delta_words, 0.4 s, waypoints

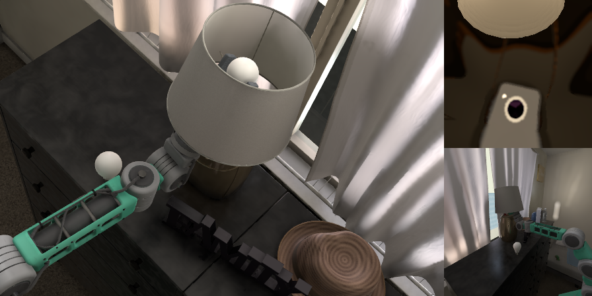R 168 872 641, 42 -83 36, -49 13 86, 66. Camera 1271, 14 87 48, 99 -16 0

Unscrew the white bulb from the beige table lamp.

R right 1 up 1 near 1 ccw 3 close 10
